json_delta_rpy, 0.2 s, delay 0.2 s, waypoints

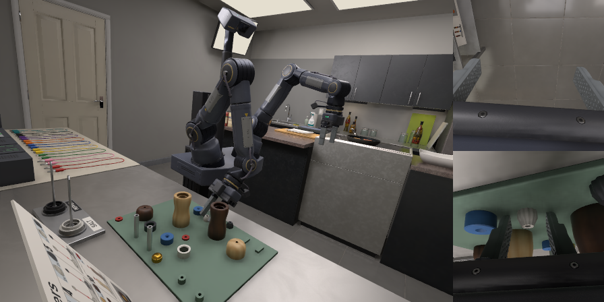R 345 -375 886, -8 -64 -76, 99 -13 0, 40. L 483 168 1139, 0 0 -100, 0 100 0, 110. Base. Camera 837 -842 1291, -67 70 -25, 70 70 11

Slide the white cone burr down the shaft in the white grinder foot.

{"right": {"position": {"x": -0.7, "y": 0.4, "z": -1.4}, "rotation": {"roll": 0.5, "pitch": 0.1, "yaw": 0.2}, "grip": 0.15}, "left": {"position": {"x": -0.1, "y": -0.7, "z": 0.2}}, "base": {"forward": -0.1, "left": -0.2, "turn_left": 0.1}}
